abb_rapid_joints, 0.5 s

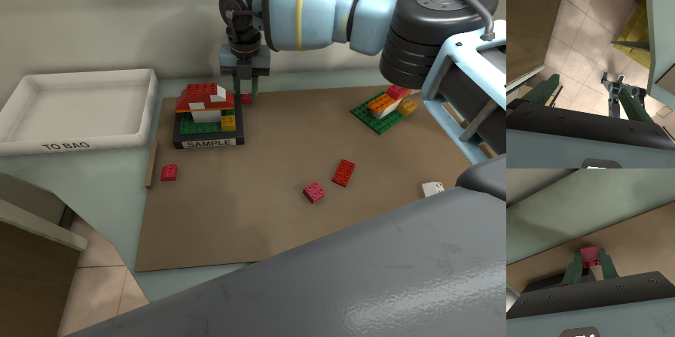R joints 119 19 -101 55 -84 80 -120, 660 -174 33, 1 0 -100, -40 -92 -1, 30. L joints 28 99 8 137 101 -87 47, 332 374 136, 0 0 -100, 0 -100 0, 110. Torso joints 367. Base. Head -20 58. Camera 193 -23 454, 50 -18 -85, -34 -94 0
T_ROB_R: MoveAbsJ [119.2,18.6,-100.9,55.2,-84.2,80.1,-120.5], vmax, fine, tool0;
T_ROB_R: g_MoveTo 30.4;
T_ROB_L: MoveAbsJ [27.7,99.1,8.0,136.8,100.6,-87.4,47.4], vmax, fine, tool0;
T_ROB_L: g_MoveTo 110.0;
Set_torso [367.1];
Set_base [0.0,0.0,0.0];
Set_head [-20.0,58.1];

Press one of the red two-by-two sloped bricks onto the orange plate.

T_ROB_R: MoveAbsJ [126.2,31.5,-101.6,69.3,-82.1,83.7,-108.1], vmax, fine, tool0;
T_ROB_R: g_MoveTo 0.0;
T_ROB_L: MoveAbsJ [27.6,99.1,8.0,136.8,100.5,-87.3,47.4], vmax, fine, tool0;
